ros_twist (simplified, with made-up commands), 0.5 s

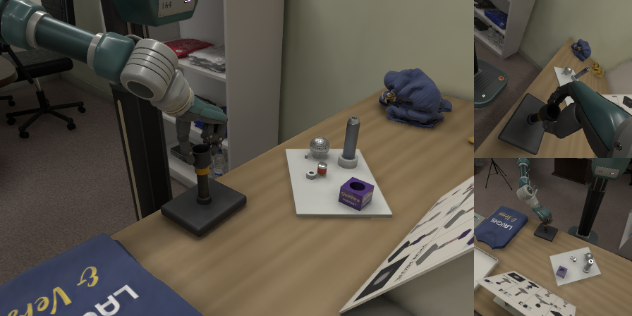R 427 -267 146, 0 0 -100, 8 100 0, 35, tips 15 20 124, 25 70 126, 6 71 126, -10 43 56, -22 42 51. Camera 884 -742 519, -53 68 -51, 80 60 -1

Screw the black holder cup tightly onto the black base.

twist: {linear: {x: 0.001, y: -0.001, z: 0.000}, angular: {x: 0.00, y: -0.01, z: 1.67}}
gripper: {position: 0.050}
thumb: {thumb_x: 0.000, thumb_y: -0.011, thumb_z: 0.001}
index: {index_x: -0.001, index_y: 0.021, index_z: -0.001}
middle: {middle_x: 0.000, middle_y: 0.013, middle_z: 0.000}
ring: {ring_x: 0.000, ring_y: -0.002, ring_z: 0.004}
little: {little_x: -0.001, little_y: -0.002, little_z: 0.002}
